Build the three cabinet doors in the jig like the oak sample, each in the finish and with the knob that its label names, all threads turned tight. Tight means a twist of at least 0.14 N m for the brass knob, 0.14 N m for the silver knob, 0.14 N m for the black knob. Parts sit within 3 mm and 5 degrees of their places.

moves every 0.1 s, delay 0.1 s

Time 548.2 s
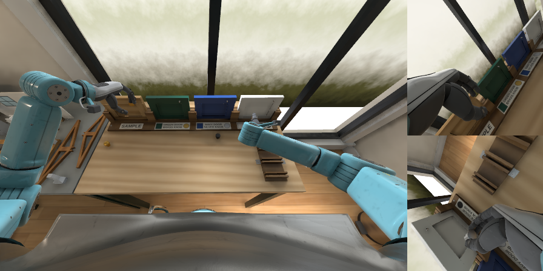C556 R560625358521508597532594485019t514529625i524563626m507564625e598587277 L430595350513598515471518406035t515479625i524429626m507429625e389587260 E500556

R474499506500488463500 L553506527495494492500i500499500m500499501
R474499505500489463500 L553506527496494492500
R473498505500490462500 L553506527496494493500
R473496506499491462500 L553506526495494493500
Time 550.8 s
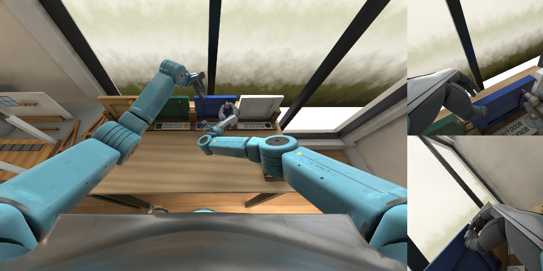C556 R529619371499500600598482501019t514529625i524563626m507564625e552586291 L499609384542591501501500400034t515478625i524429626m506429626e443579296 E500556

L502514500
L501515501t500497500i500503500m500504500
L501514500t500494500i500506500m500506500
L501509500
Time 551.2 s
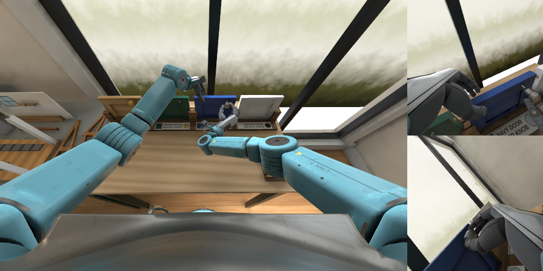C556 R529619371499500600598482501019t515529625i524563626m506563625e552586291 L499614384542591500501499400034t515478625i524429626m506429626e444580296 E500556

Lt500495500i500506500m500506500
L500501500t500495500i500506500m500506500
Lt500496500i500506500m500506500
Lt500496500i500506500m500506500
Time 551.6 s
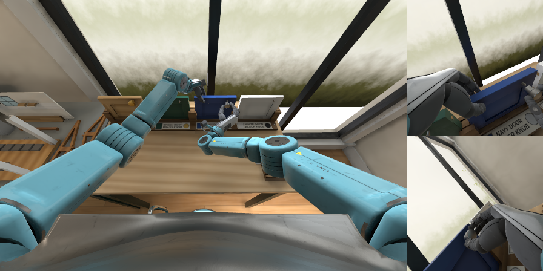C556 R529619371499500600598482501019t515529625i524563626m506563625e552586291 L500616384542591500501500400020t515471625i524436626m506437626e444581295 E500556

Lt500499499i500502499m500502499
Lt501488497i499505498m500506497
Lt502478492i498510496m499510495
Lt503471488i497513495m499513493
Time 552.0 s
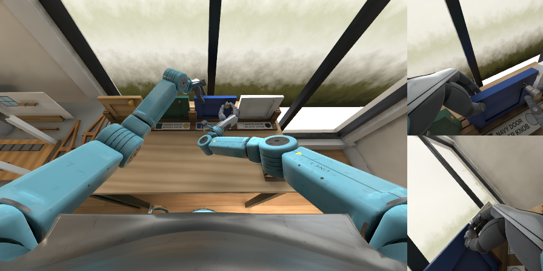C556 R529619371499500600598482501019t515529625i524563626m506563625e552586291 L500616384542591500501500400015t515470624i524440625m507440626e444581295 E500556

L500501500
Rt501511498m500497500 L500502500t503473489i498514495m499514493
hold
Li498515495
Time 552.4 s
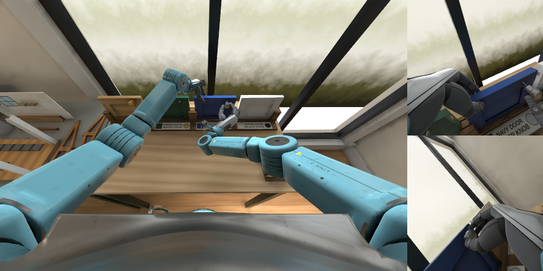C556 R529619371499500600598482501019t515529625i524563626m506563625e552586291 L500616384542591500501500400013t516468624i524440625m507440625e444581295 E500556

hold
hold
Rt502515496i499490497m500495498
R501500501
R502499502 L500502500
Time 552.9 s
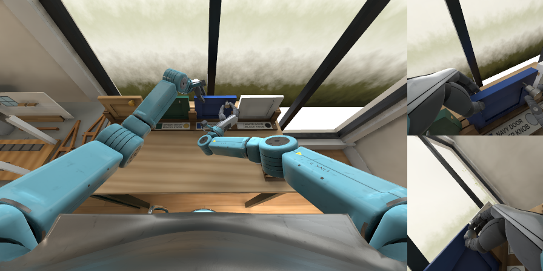C556 R529619371499500600598482501018t514529625i525563626m506563625e552586291 L500616384542591500501500400013t516468624i524440626m507440625e444581295 E500556

R502499503
R502500503
R501500503499500501500
R501500504
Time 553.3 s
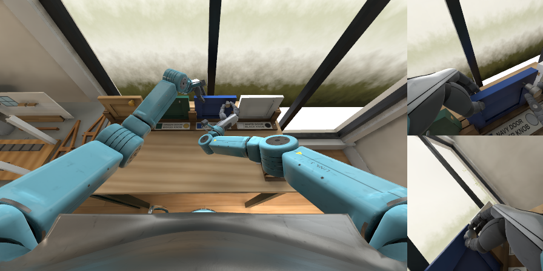C556 R530619372499500600598482501018t514529625i525562626m506563625e552586291 L500616384542591500501500400013t516468624i524440626m507440625e444581295 E500556

R500500504500500500500
R500500504
R500500503
R500500503e499503497
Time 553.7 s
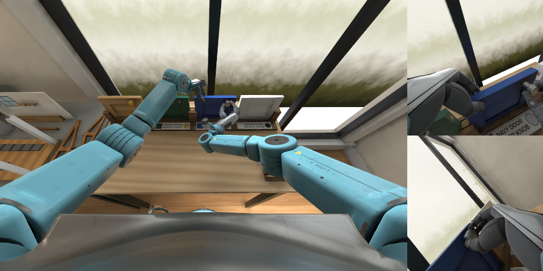C556 R530619374499500600599483501018t514529625i525562626m506563625e551586291 L500616384543591500501500400013t516468624i524440626m507440625e445581295 E500556

R500500502e500504496
hold
hold
R500501501500500515500t503517495i497490497m500495498
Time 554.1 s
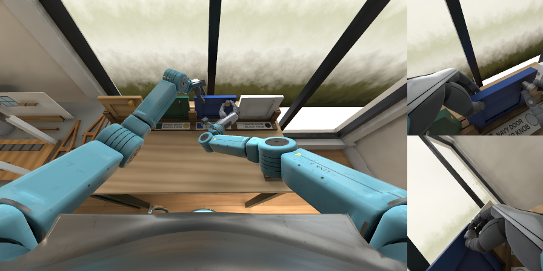C556 R530619374499501600599483501018t514529625i525562626m506563625e551587290 L500616384542591500501500400013t516468624i524440626m507440625e444581295 E500556

R500502501500500532500t503518494m500494497
R501502501500500546500
R501502501499500555500i498489496
R500502501499500559500
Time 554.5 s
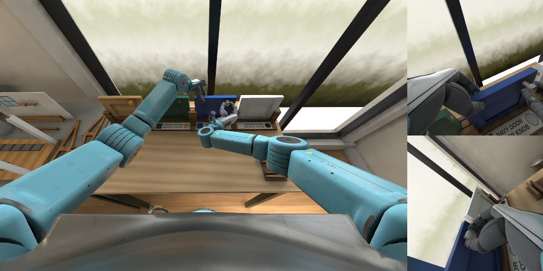C556 R530619375499500600595532501018t514530625i525562626m506563625e557586291 L500616384543590500501500400013t516468624i524440626m507440625e445581296 E500556

R500502501499500559500
R500503501499500559500
R500503501499500560500
R499502501499500560500
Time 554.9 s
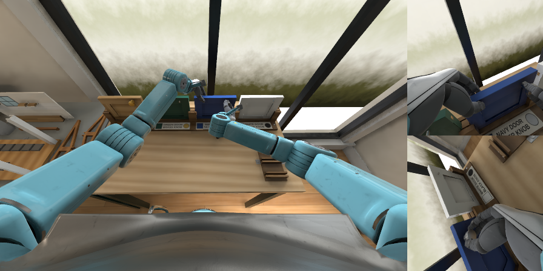C556 R530619375499500600538592501018t514529625i525561625m506562624e572589288 L500616384543591500501500400013t516468624i524440626m507440625e445581296 E500556

R499502501499500559500
R499502501499499559500t504519495m500496499
R499502500499499558500
R499502500499499552500
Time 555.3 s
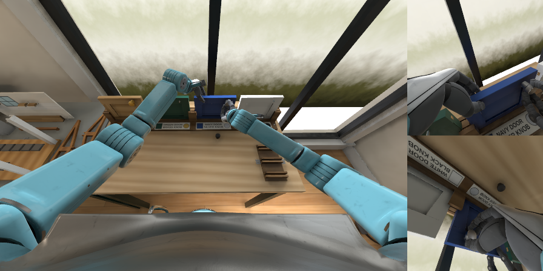C556 R530619375499500600456590500018t514528625i525561625m506562624e586593278 L499616384542591500501500400013t516468624i524440626m507440625e444581296 E500556

R499502501500500542500t503514496i498493498m500497499
R500501501500500524500t501505499i499498499m500499499
R500501500499500506500t500499500i500501500m500501500
R500501501500499486500t500499500i500501500m500501500
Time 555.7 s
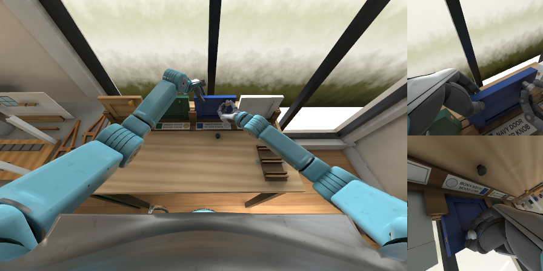C556 R530619375500500600419559500019t513528625i525562625m506563625e591596271 L499616384542591500501500400013t516468624i524440626m507440625e444581296 E500556

R500501501500499469500t500498500i500502500m500502500e493495512
R500501501500500455500t500498500i500503500m500503500
R499501500500500446500t500496500i500506500m500505500
R499500500501500443500t501498499
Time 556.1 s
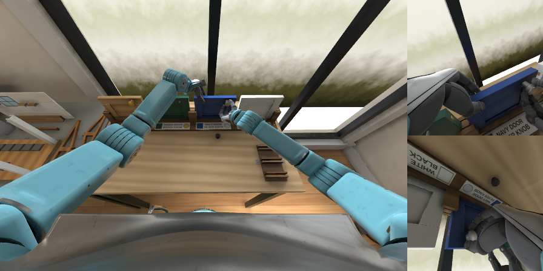C556 R530619375499500600457590499025t513525625i525564625m506565625e589594275 L499616384542591500501500400013t516468624i524440626m507440625e444581295 E500556

R500499500501501442500t502499499i499504500
R500499500500501442500t501501500
R499499500500501442500
R499500501500500442500
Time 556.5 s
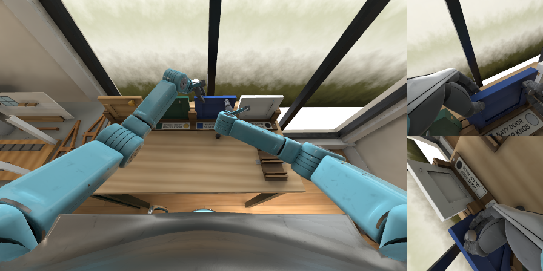C556 R530619375499500600538592500030t515523624i524569625m506569625e577589286 L500616384542591500501500400013t516468624i524440626m507440625e444581295 E500556

R500500501501500442500t500501500
R500500500501500442500
R499500500501501444500t500504500i500497500m500498501
R499499500501501451500t500506500i500491500m500493501
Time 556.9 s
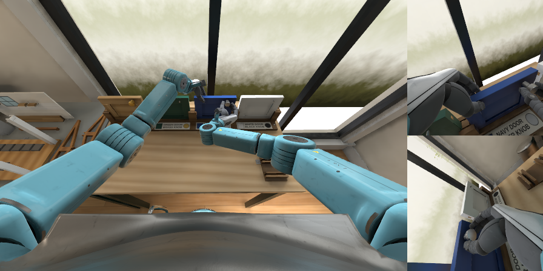C556 R530619375499500600595532501029t515524625i524569625m506569625e561586292 L500616384542591500501500400013t516468624i524440626m507440625e445581295 E500556

R500499500500500460500t500506500i500490500m500490500e476507492
R501500500500500476500t500506500i499500500m500494500
R500501500500500491500t500504499i499498499m500498499
R499501500500500498500t501511497i499496498m500497498
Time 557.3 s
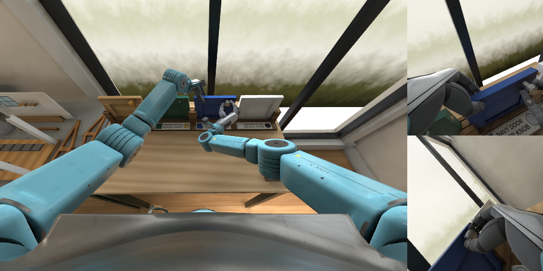C556 R530619375499500600599484501021t515528625i524564626m506563626e550588289 L499617384542591500501500400013t516468624i524440626m507440625e444581295 E500556

R500501500500500501500t501515495i499491497m500494496 Lt502474489i497515493m499513494
R500500500500500511500t500511496i499493498m500494497
R500500500499500525500
R500501500499500537500t501511497
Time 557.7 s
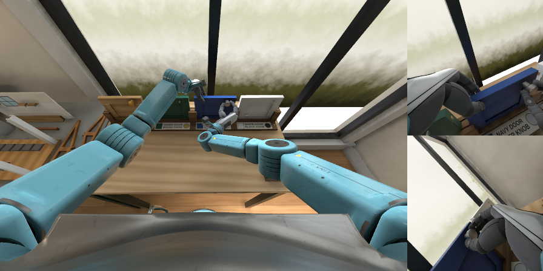C556 R530619375499500600600494501019t515529624i524564625m506564625e550588289 L500617384542591500501500400013t515468624i524440625m507440625e445581295 E500556

R500501500499500543500
R501501500500500546500t502513496i499493498m500493497e530500502
R501501501500500547500t502515496i499492498
R500501501499500547500t502516496m499493497
